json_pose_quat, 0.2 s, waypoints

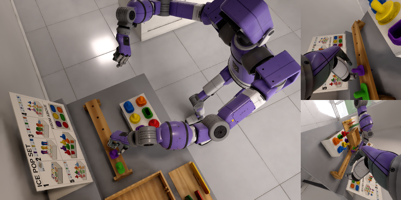R 591 -253 243, 61 1 -79, -1 100 0, 15, tips 15 26 124, 15 68 126, 6 44 74, -10 40 66. L 764 110 133, 51 23 -83, -40 91 0, 16, tips 15 -25 124, 15 -69 125, 7 -43 74, -10 -40 66. Base. Camera 788 426 1234, -23 -38 -90, -89 45 3
{"right": {"position": [0.591, -0.253, 0.243], "rotation": [0.325, -0.007, 0.946, 0.003], "gripper": 0.015, "thumb": [0.015, 0.026, 0.124], "index": [0.015, 0.068, 0.126], "middle": [0.006, 0.044, 0.074], "ring": [-0.010, 0.040, 0.066]}, "left": {"position": [0.764, 0.110, 0.133], "rotation": [0.288, -0.198, 0.935, 0.060], "gripper": 0.016, "thumb": [0.015, -0.025, 0.124], "index": [0.015, -0.069, 0.125], "middle": [0.007, -0.043, 0.074], "ring": [-0.010, -0.040, 0.066]}, "base": [0.000, 0.000, 0.000]}

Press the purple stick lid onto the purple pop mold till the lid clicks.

{"right": {"thumb": [0.016, 0.026, 0.124], "index": [0.015, 0.068, 0.125], "middle": [0.006, 0.044, 0.073]}, "left": {"position": [0.769, 0.112, 0.118], "rotation": [0.289, -0.198, 0.935, 0.060], "gripper": 0.017, "thumb": [0.015, -0.024, 0.124], "middle": [0.006, -0.043, 0.074]}}
